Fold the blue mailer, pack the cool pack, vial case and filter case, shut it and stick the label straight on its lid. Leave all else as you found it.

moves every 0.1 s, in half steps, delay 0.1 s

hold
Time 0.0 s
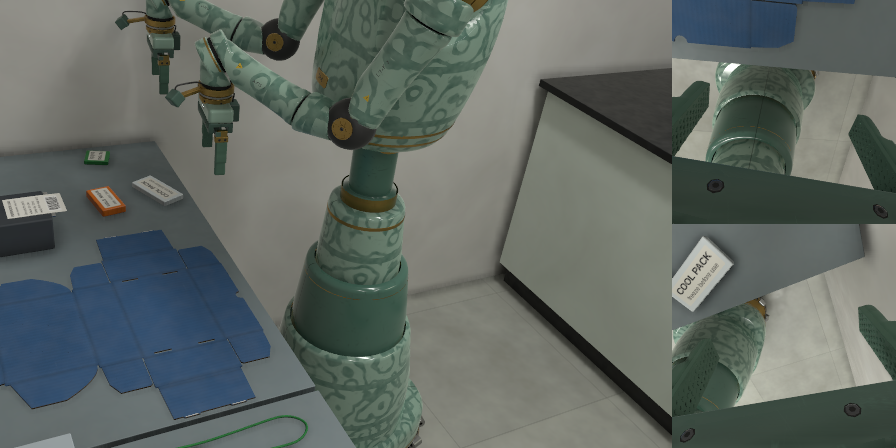C532 R420684686499600499468500595110e490643670 L463684596500600500468500595110e528643565

Le495498489
Le487494475
Le482492467
hold
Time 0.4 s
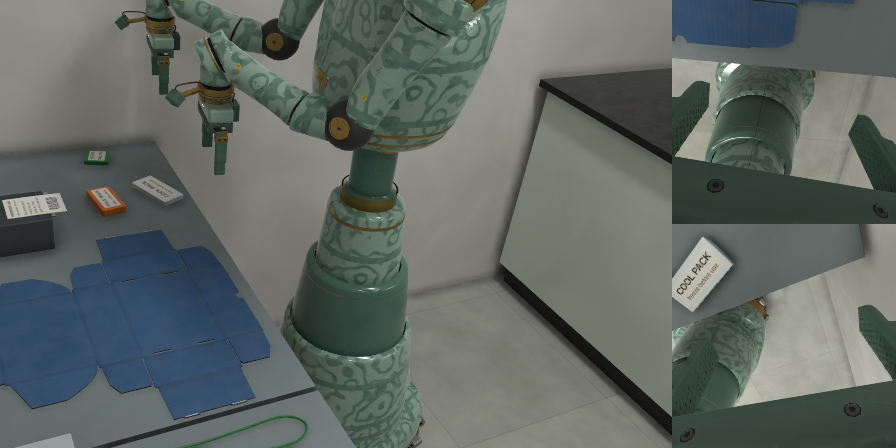C532 R420684686499600499468500595110e490643670 L463684596499600500468500595110e526642561

hold
hold
hold
B502503502
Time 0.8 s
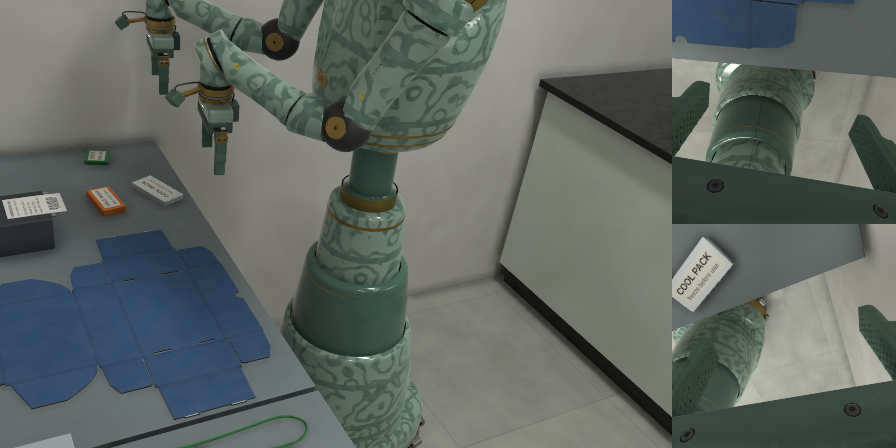C532 R420684686499600499468500595110e490643670 L463684596500600500468500595110e525642560

B507509506
R501498497 B514518512
L500500494 B520526517
B524531521
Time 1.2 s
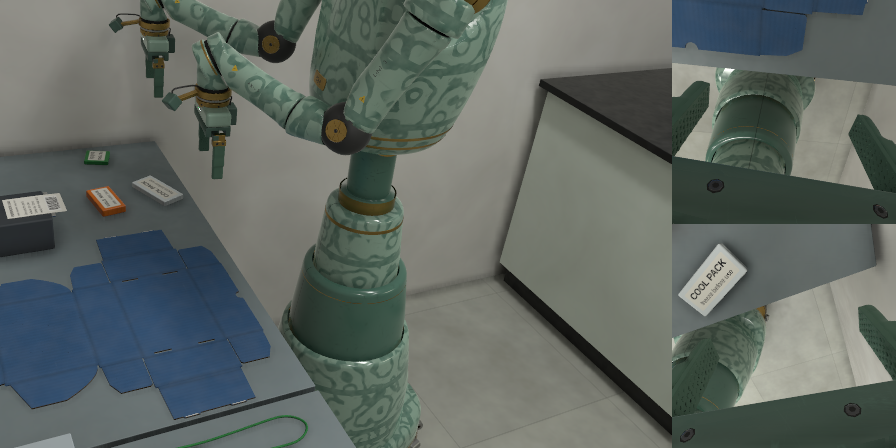C532 R416684675499600499465501594110e486643661 L461684587499600499465500594110e524642552

B526535523
B527536524
B526535522
B523531520
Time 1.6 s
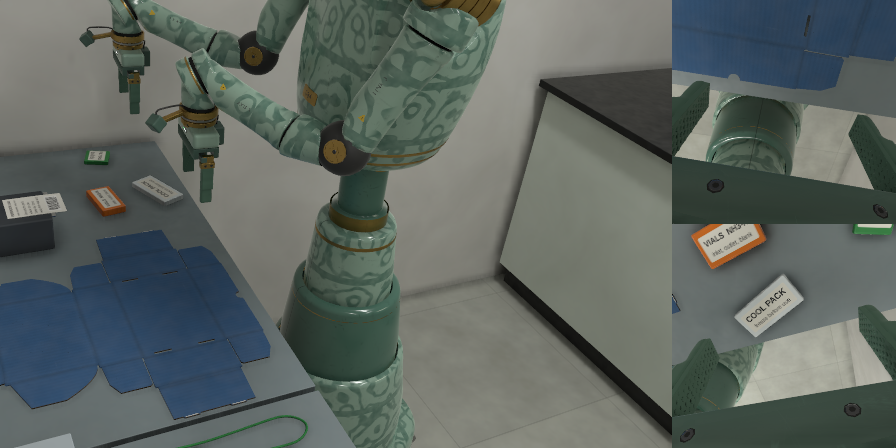C532 R407684648499600499459500591110e478643639 L458684563500600500459500591110e524642533

B519525517
B514517512
B507509506
hold
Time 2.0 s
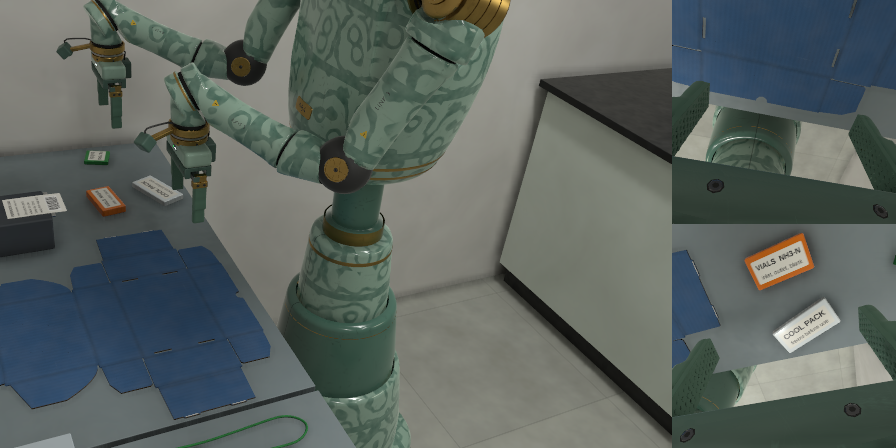C532 R403684633500600500455500589110e474643627 L457684550500600500455500590110e524642523

hold
hold
hold
hold
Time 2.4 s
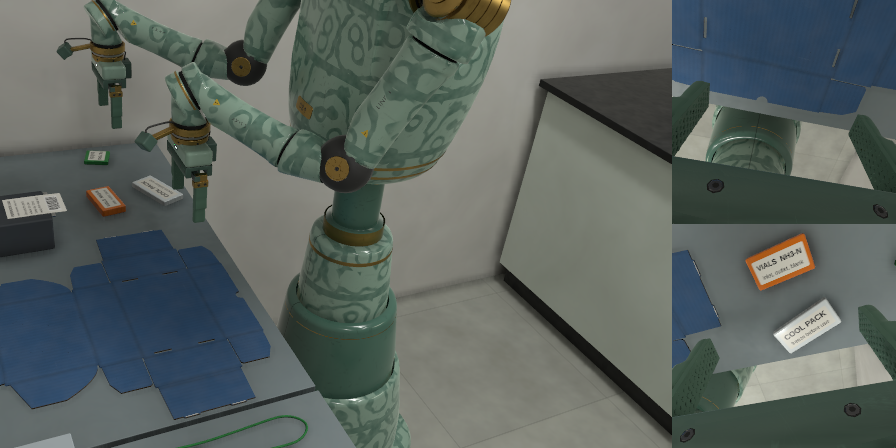C532 R403684634499600499455500589110e474643627 L458684550500600500456500590110e524642523

hold
hold
R490522524516482502500 L508500494
R478546546530464505497 L516502487500500500497
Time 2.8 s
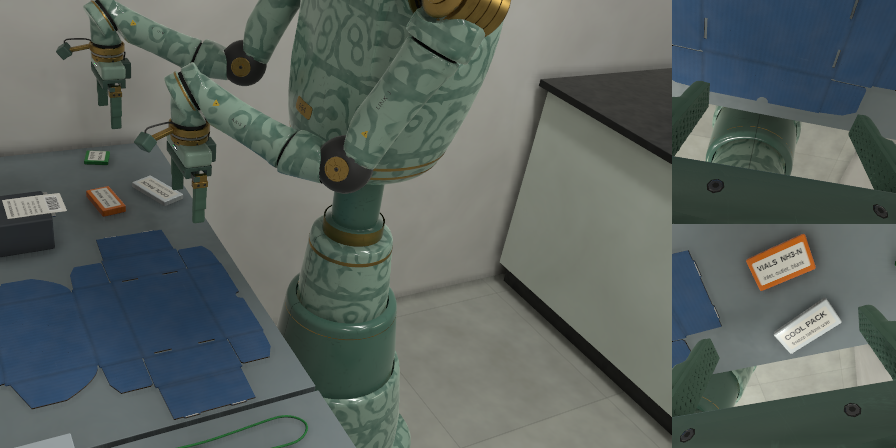C532 R402686635499600503452497587110e474643627 L458684550500600500456500590110e524642523

R468556553538454508500 L519504483
R461550547539450510500 L519504483
R451544538540444513500 L519504483
R442536527540438518497e508504518 L517504484502500499497
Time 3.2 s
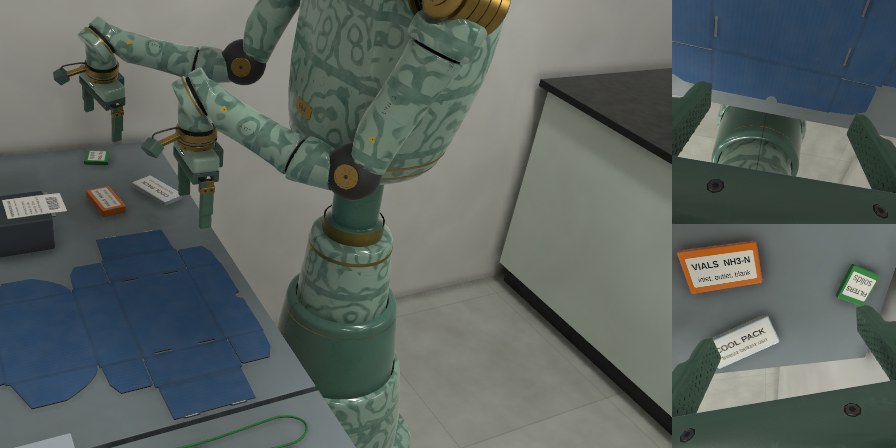C532 R394696645487595528426472561107e474643629 L462685547499600500456500590107e529644520

R432528509540432522500e510506520 L517504484
R425520492539426525500e511506517 L520504485
R421512472540420529500e512506514 L520504485
R422504453539414531497e512506519 L519504483501500502497
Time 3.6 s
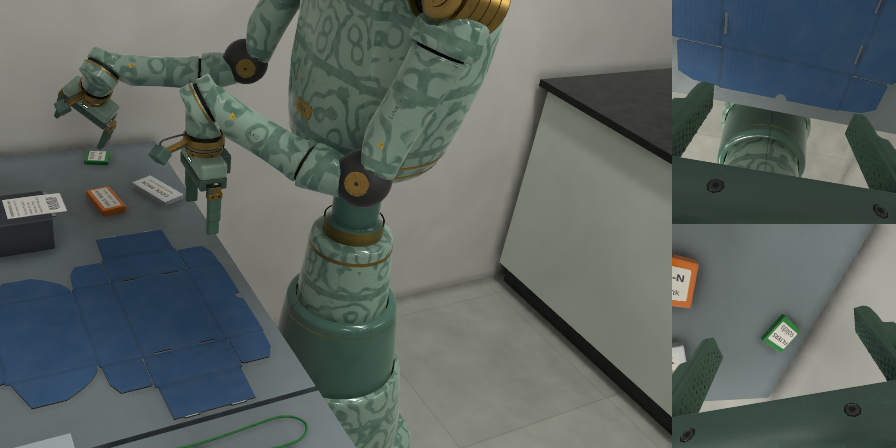C532 R379701644454580538415448507104e475644632 L466686543500600501455499590104e533645518

R426498427537408532500e515506524 L519504483
R437492407535404533500e511506530 L519506483
R455490389532402534500e511504537 L517504484
R474486376530398535496 L517504484500500500496
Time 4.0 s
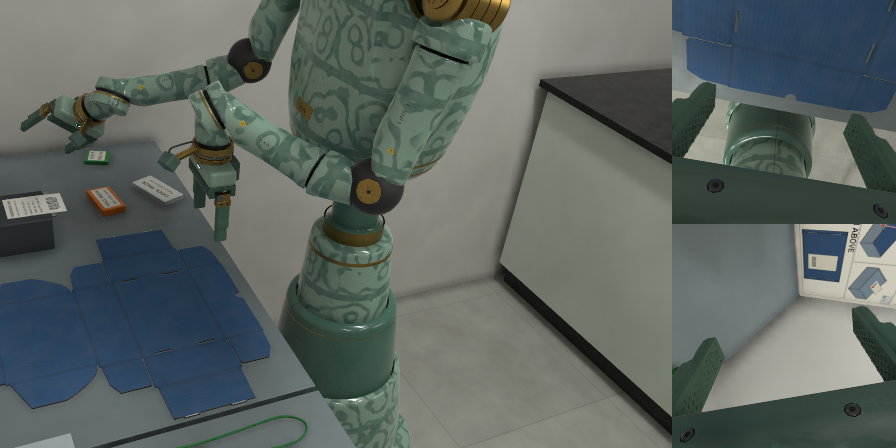C532 R366700626419558513446437444101e476645638 L469687540499600501456499590101e537646515

R501486367527396534500 L519504483
R524484362525394533500 L519504483
R556488364524394531500 L519504483
R581492373523394529497e478480557 L520504485502500499497
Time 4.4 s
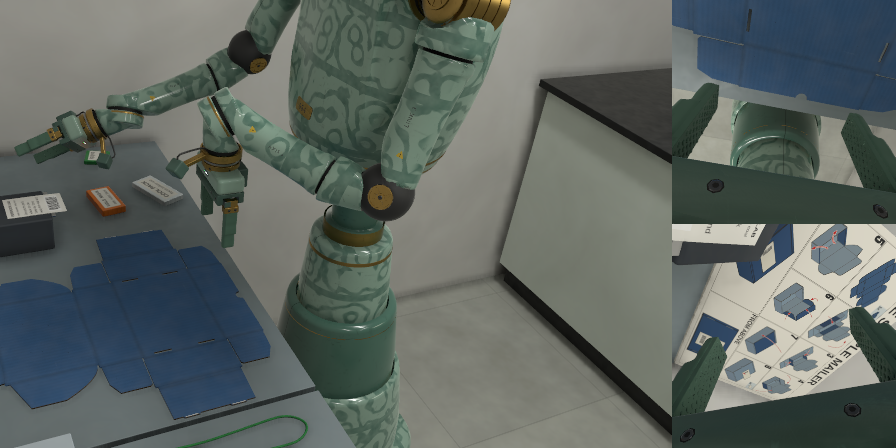C532 R370697598417539460515446417097e474643649 L473688537499600501456498590097e541647512

R607496383522392527500 L518504486
R627500395522392526500 L517504484
R642502414522394527500 L519504483
R652504434522394527497 L519504483500498500497
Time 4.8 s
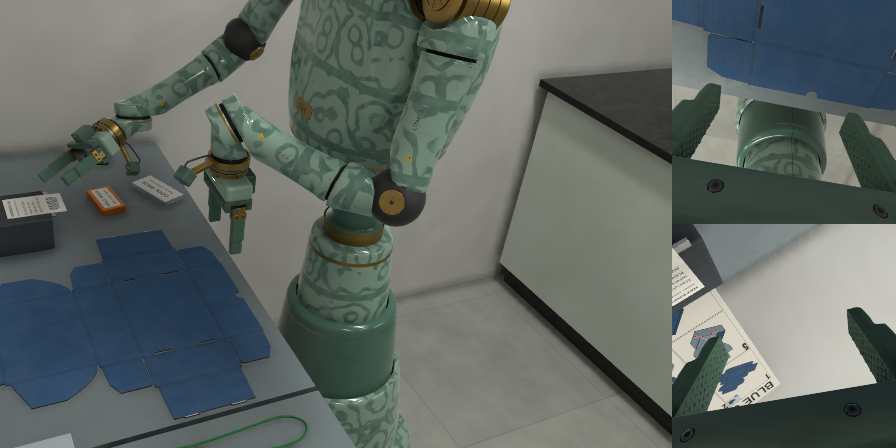C532 R395696577457536417578468446094e471640657 L477689534499600502456498590094e545647509

R658508458524396527500 L519504483
R659512477525398529500 L517504484
R654516496526398530500 L520504485
R644516513527400532497 L520504485502500499497
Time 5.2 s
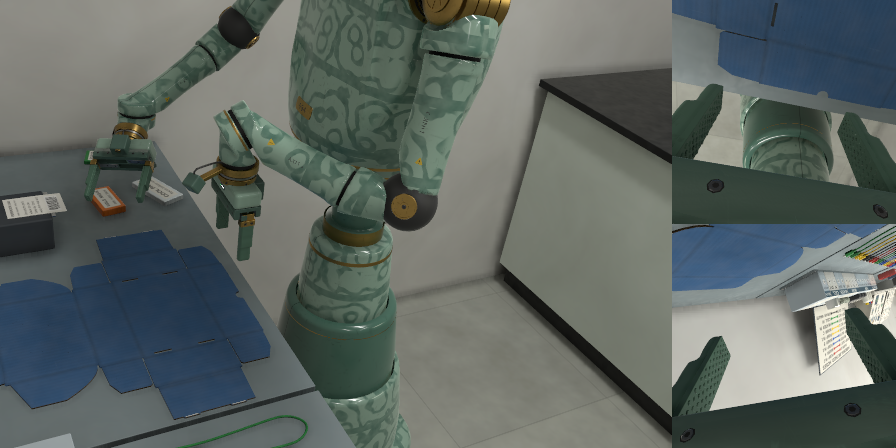C532 R427699572511548413599493508091e467635662 L481690530499600502455498589091e550647507

R629516528526404537500e465468519 L517502484
R614516539526408541500e469468519 L516504482
R593514546524414546500 L519504483
R574510547521418550497 L520504485501500502497
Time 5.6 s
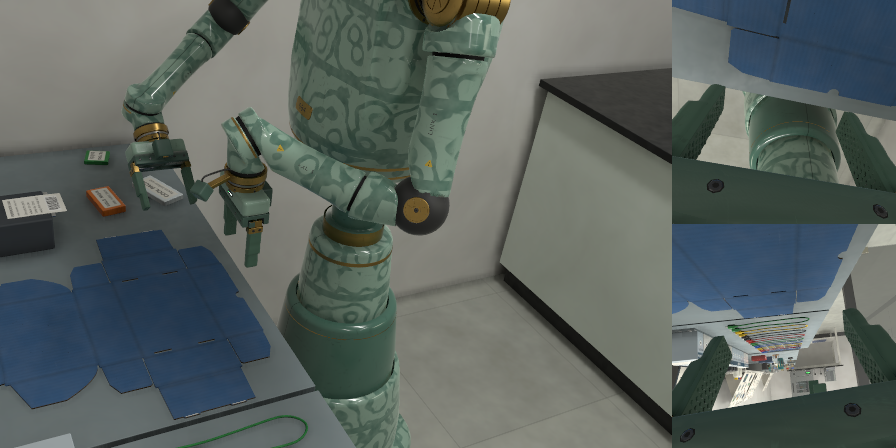C532 R450702579540570441573513567088e461629667 L485691527499600503455497589088e554646504

R556504546521422550500 L520504485
R539498540521424550500 L519504483
R523492534518426549500 L517504484
R513484525517428547497 L517504484500500500497
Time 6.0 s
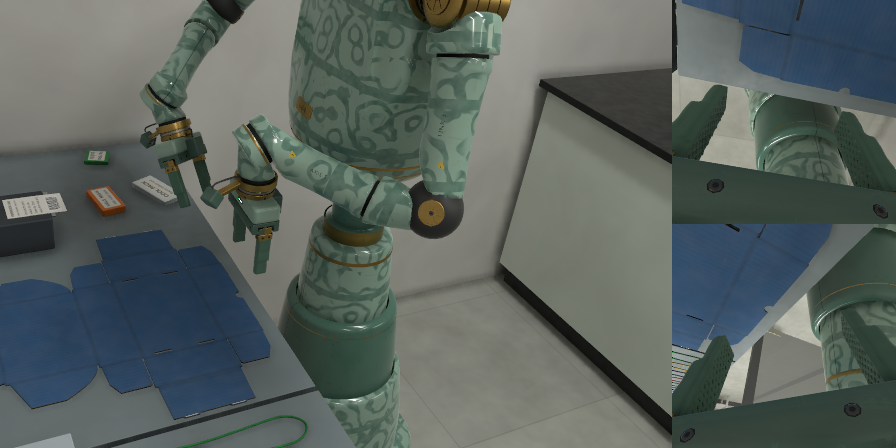C532 R459703588534590473522521595085e457625668 L489691524498600503455496589085e559645501

R505476517519432544500 L519504483
R499468509518434542500 L519504483
R496460500515438541500 L519504483
R493456494514444538500 L517504484502500499500
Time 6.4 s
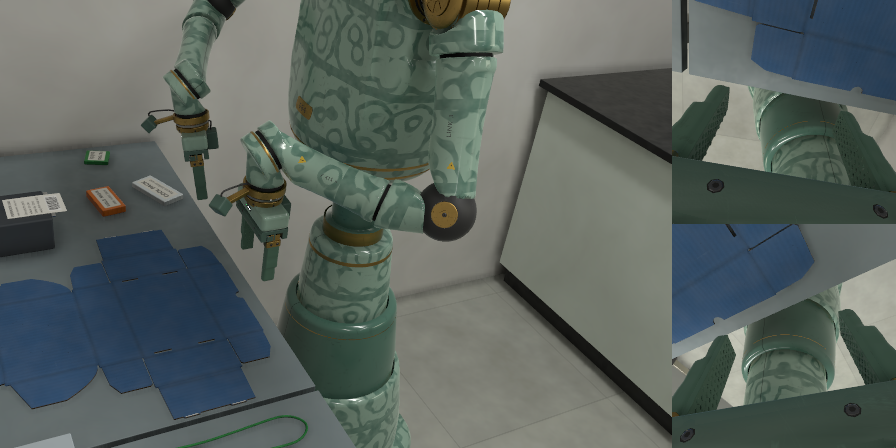C532 R459697590510599494471508595082e453624664 L493692521498600503455496589082e563644498

R495470493510464524500 L511502491
R497488497504486509497 L503500497500500500497
R500500500501498502497 L500498500500500500497
hold
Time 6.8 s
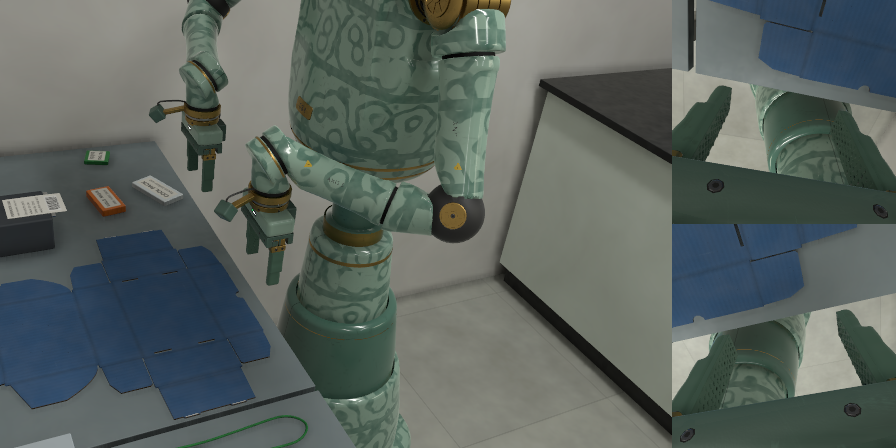C532 R458693589499600499455501589079e451623661 L494693519498600504455495589079e565644497

hold
hold
R500502500 L500504500
R501512502e503516501 L500514500e497510493
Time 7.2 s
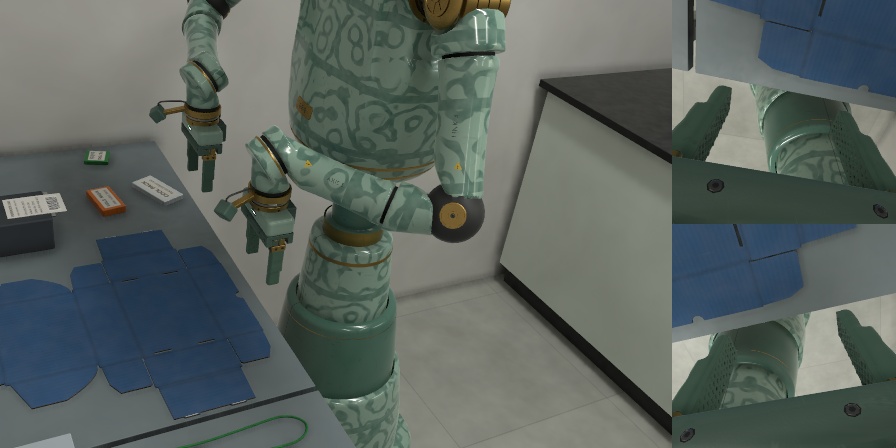C532 R458693589499600499455500589079e451623661 L494693519498600504455495589079e565644497

R501526502e503532501 L500526500e496522486
R502538499e503546501 L502538499e496536486
R500548500e502550499 L501548502e495540489
R500556500e504554498 L500556500e496542491
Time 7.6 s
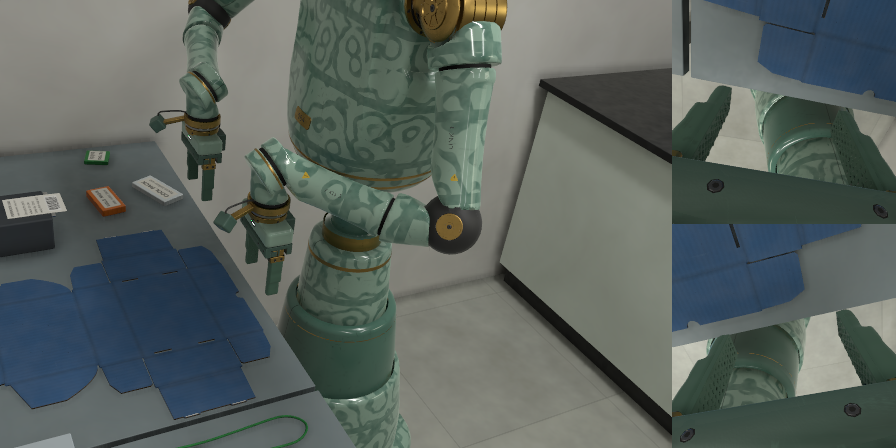C532 R458701589499600499455500589079e452632661 L494701519498600504455495589079e564650495

R501554502e504552498 L500552500e496542491
R502546499e502550499 L500546500e496542491
R500542500e500548500 L500542500e497542493
R500542500e498546501 L500542500e497542493
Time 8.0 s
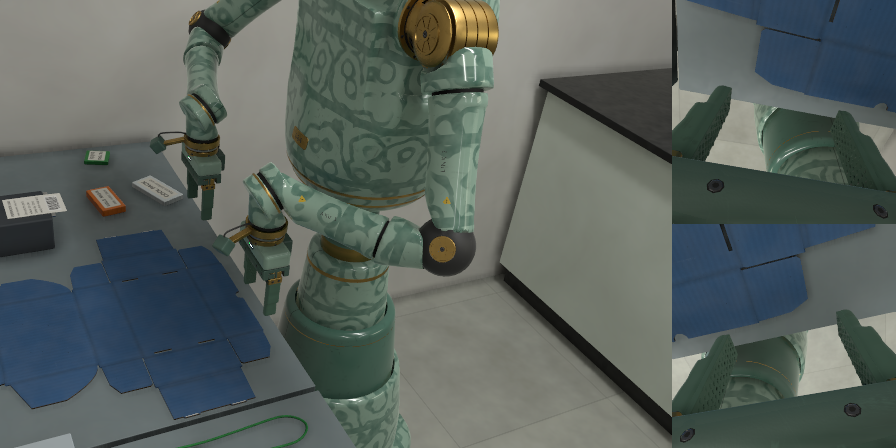C532 R458712590499600499455501589079e452642661 L494712519498600504455495589079e563659493

R501544502502500499500e498548501 L501544502e497542493
R500542500e497548499 L501544502e496542491
R500542500e498548501 L502544499e496542491
R500544500e499548503 L501544497e496542491
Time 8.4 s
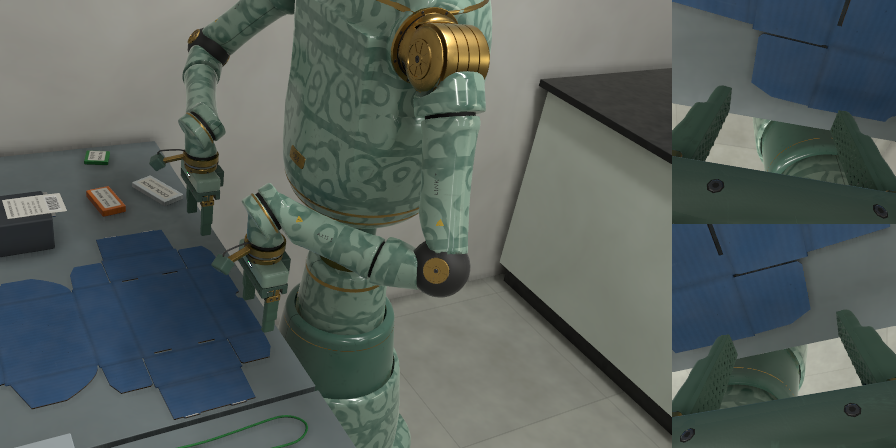C532 R458722590500600500455500589079e452652661 L494722519498600504455495589079e563667491

R500544500e501548502 L500542500e494542490
R500540500e499548503 L500540500e494540490
R500532500e497544503 L500532500e493538488
R500520500e497532503 L500520500e492526486
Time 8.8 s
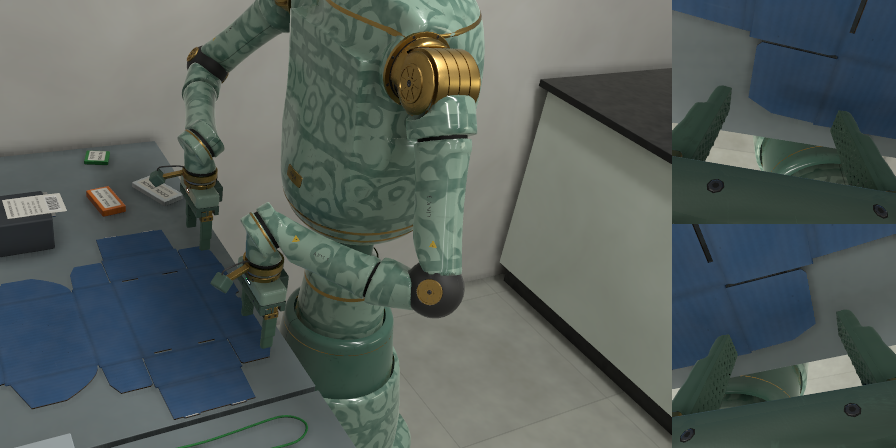C532 R458729590500600500455500589079e452662661 L494729519498600504455495589079e562676489

R502506499498500501500 L500506500e494510490
hold
hold
hold
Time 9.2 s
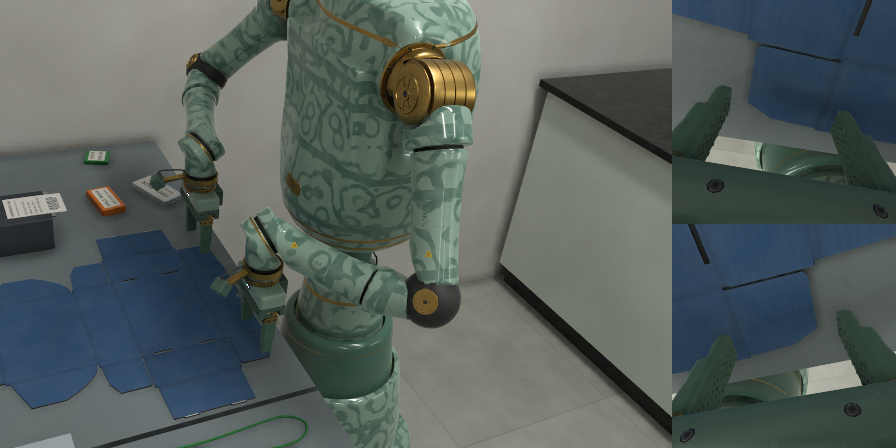C532 R458730590499600499455501589079e451664662 L494729519498600504455495589079e561677487

hold
Le494494492
R500500500 Le482480467
Le469468448
